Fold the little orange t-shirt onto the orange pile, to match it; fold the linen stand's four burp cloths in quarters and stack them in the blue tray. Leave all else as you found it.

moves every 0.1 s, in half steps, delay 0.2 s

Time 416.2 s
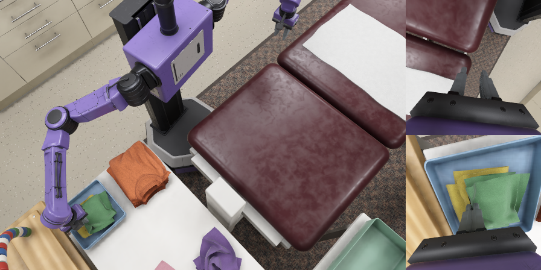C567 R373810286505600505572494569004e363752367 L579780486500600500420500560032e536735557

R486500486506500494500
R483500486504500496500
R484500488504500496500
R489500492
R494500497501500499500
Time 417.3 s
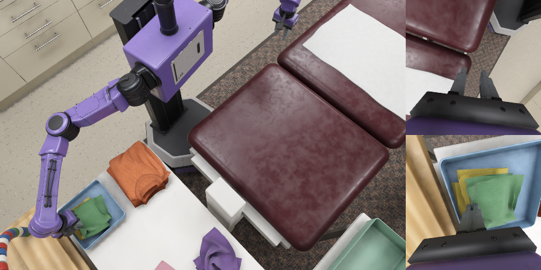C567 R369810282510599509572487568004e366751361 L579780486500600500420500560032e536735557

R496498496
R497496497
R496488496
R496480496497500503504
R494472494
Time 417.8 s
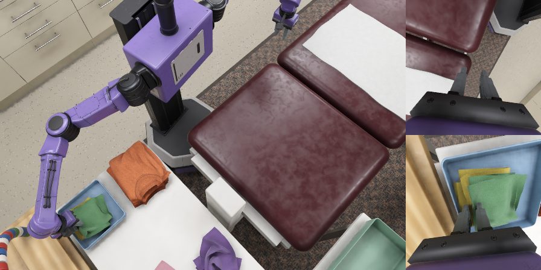C567 R369809282510599509572486568018e366751360 L579780486500600500420500560032e536735557

R499468499496500504503
R514456511499500507500e492488514
R532442525502500513503e489482517
R545430534505500515500
R550428540505500518503
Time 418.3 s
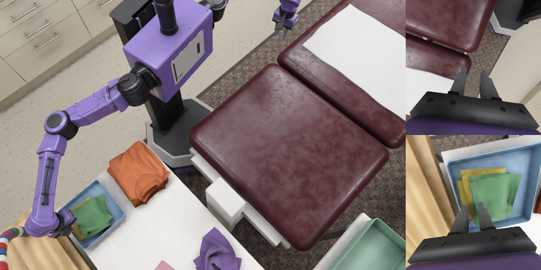C567 R370801283505600508572491568028e365748362 L579780486500600500420500560032e536735557

R552428541506500517500
R552428541506498517503
R552428541506498514500
R549432539506498514500
R536452529504500510500
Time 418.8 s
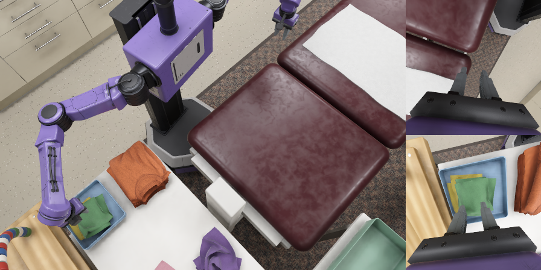C567 R381786291493599511573498569034e363739366 L579780486500600500420500560032e536735557

hold
R506492506
hold
R500500500
hold
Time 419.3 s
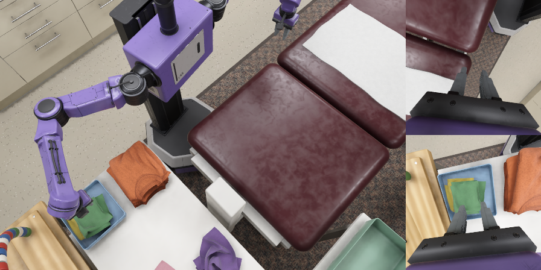C567 R385780295488599512573500569034e363734366 L579780486500600500420500560032e536735557

R521498495497496497500
R556498485493488490500
R593496475488480483500e511528471
R611496471487476479500e515532464
R617494471485474478500
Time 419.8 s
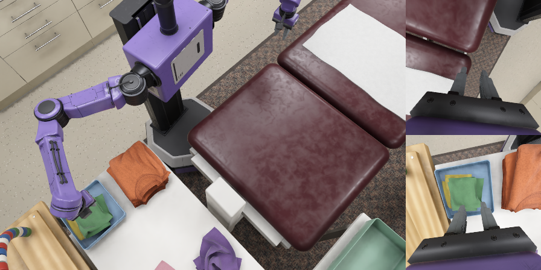C567 R393779293492599509569499572034e364736364 L579780486500600500420500560032e536735557

R617494471484474479500
R618494472484474479500
R617494471484474479500
R618492472485474478500
R617492471485474478500
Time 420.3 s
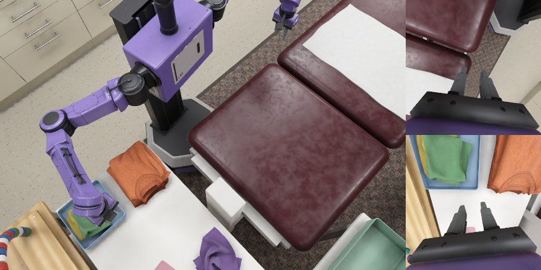C567 R418778286507600498553499585034e368741355 L579780486500600500420500560032e536735557

R617500476487476479500
R617512482491476480500
R617524488493478482500
R617530493494478483500
R617532493494478483500
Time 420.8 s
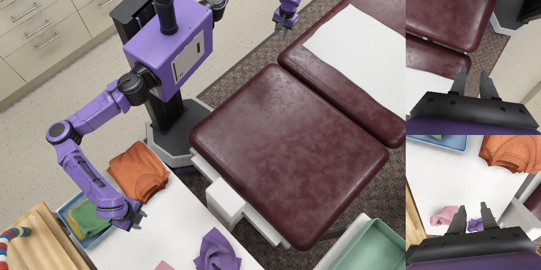C567 R443779281522597492537499593034e375742346 L579780486500600500420500560032e536735557

R616532495497478483500
R616532495497478483500
R616532495497478483500
R616532495495478485500
R616532495495478485500
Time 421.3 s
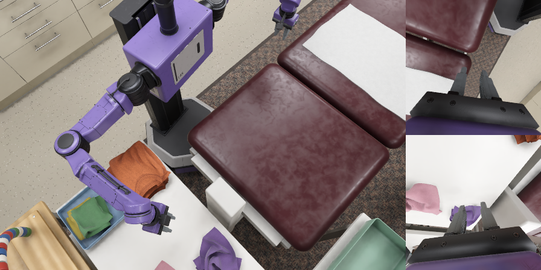C567 R468786280534594494521498598034e385741336 L579780486500600500420500560032e536735557

R616532495495478485500
R616532495495478482500
R595526494495482485500
R556518496
hold
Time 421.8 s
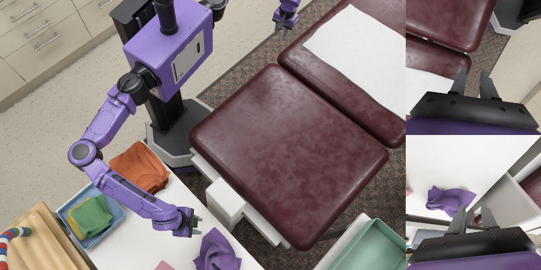C567 R493793279545589499504499600034e399740328 L580780486500600500420500560032e536735557

hold
R500500500
hold
R501502499500498500500
R504512498499486504500
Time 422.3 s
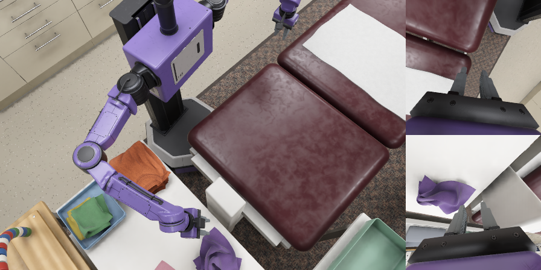C567 R495793278547588498503500600034e401740327 L579780486500600500420500560032e536735557

R507522498496472507500
R508530497495462511500
R510532496495458511500
R510532496492456511500
R508532497493456510500
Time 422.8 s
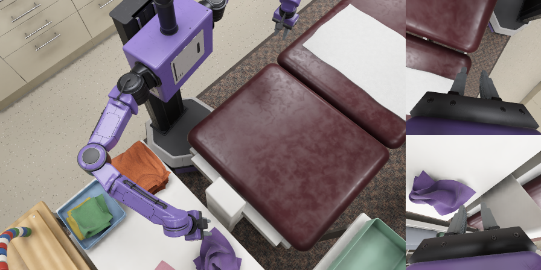C567 R497798278542591505484502599034e407740325 L579780486500600500420500560032e536735557

R508532497493456510500
R508532497495456511500e548510488
R510532496493458513500e551510490
R510532496492458511500e551512493
R510530496492458511500e551510493
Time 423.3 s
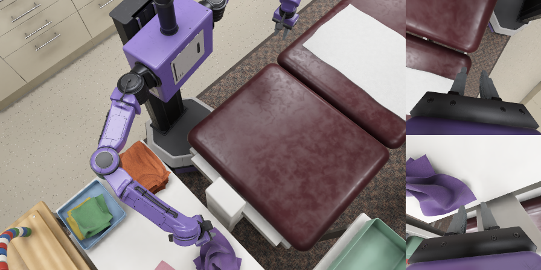C567 R499805277531594513452504588034e417741322 L579780486500600500420500560032e536735557

R508532494493460510500
R507534498496472507500
R507536501
R507536504499494501500
R506536506
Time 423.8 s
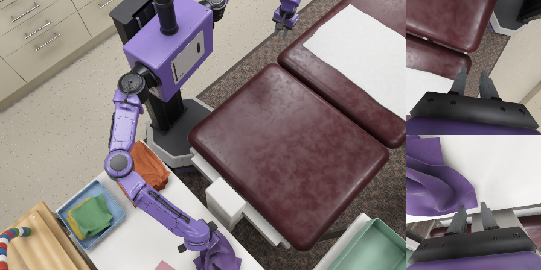C567 R501812276521596516432503573034e426743321 L580780486500600500420500560032e536735557

hold
hold
R501506501
hold
hold
R501510501
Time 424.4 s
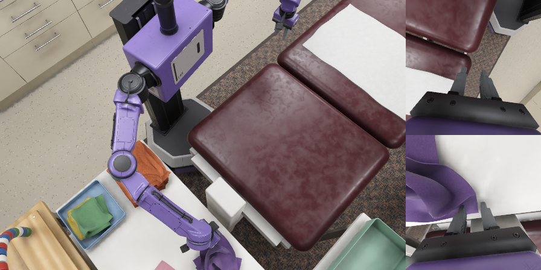C567 R501816277521597515431503572034e427744321 L579780486500600500420500560032e536735557

R501512501
R503514500
R504514498500502500493
R507514496
R508514494500502500486
R510514490
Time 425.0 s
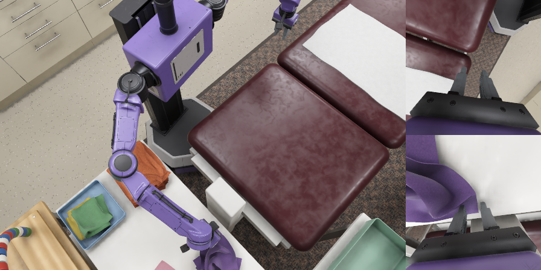C567 R501816277521597515431503573028e428744321 L579780487500600500420500560032e536735557

R505514491500500500492
R504514493
R504514493503500500495
R504514493503500500495
hold
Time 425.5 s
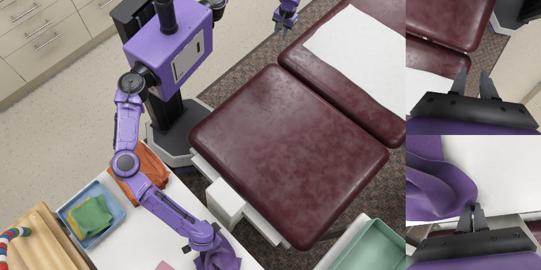C567 R503816275521597515432504573003e430745321 L579780487500600500420500560032e536735557

R501514496
hold
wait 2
R492488500499502504500
R483462503497502509500
R477434503496504510500
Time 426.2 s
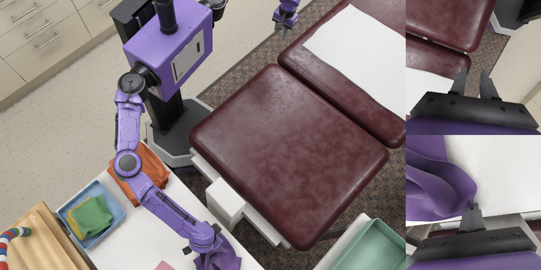C567 R504816275521596515432504573003e431745321 L579780487500600500420500560032e536735557

R475418506496504510500
R472416509499504510500e470476502
R476424508499504510500
R483448503
R493472502
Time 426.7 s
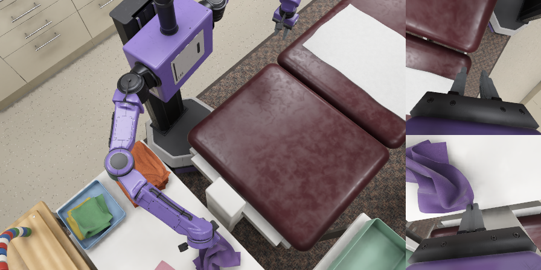C567 R499802276515598512433501575003e425739321 L579780486500600500420500560032e536735557

hold
hold
hold
hold
hold
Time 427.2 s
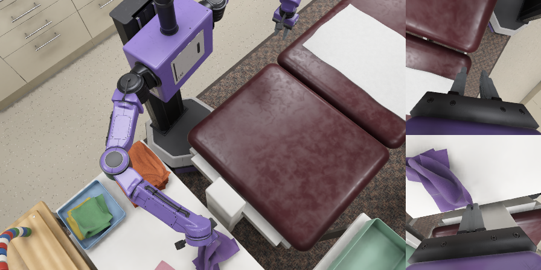C567 R497797276513598512434499575003e424738321 L579780486500600500420500560032e536735557

R487464502497506497500
R475426501493514496500
R466396501491520495500
R462390502493522493500
R462390502493522493500
R463390501491522492500
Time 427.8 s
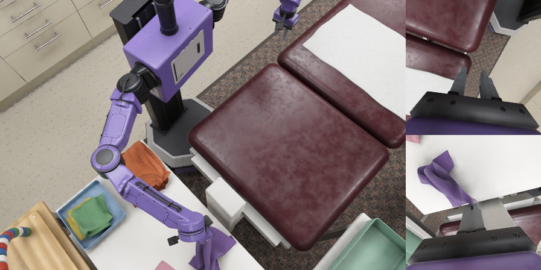C567 R492783276517598506442505581003e416734322 L579780486500600500420500560032e536735557

R463388501491522492500
R463388501491522492500
R462388502493522493500
R463392504493522493500
R461406518487522493500
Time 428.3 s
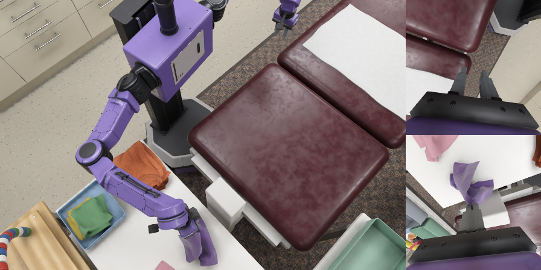C567 R484759277523597496456514589003e406731325 L579780486500600500420500560032e536735557

R460420536481520493500
R456430549479520493500
R456434555477520495500
R456436555477520495500
R456436555476520493500
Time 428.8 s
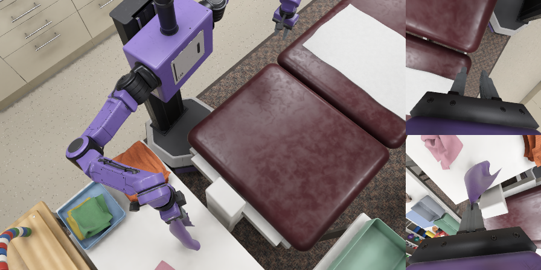C567 R476741284527594480471528592003e397732329 L579780486500600500420500560032e536735557

R456436555476520493500
R456436555476520493500
R456436555477520495500
R460438556479518493500
R489456567487510493500
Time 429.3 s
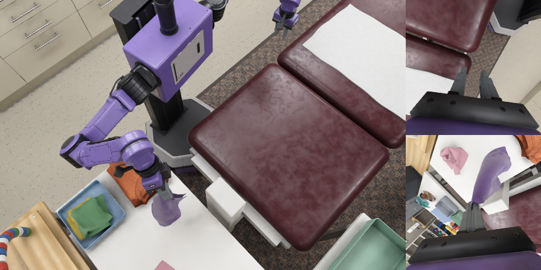C567 R466728296527587459487545588003e391736332 L579780486500600500420500560032e536735557

R520476575496502493500
R546494582503494491500
R556500584505492491500
R557500585505490491500
R556500586505490491500
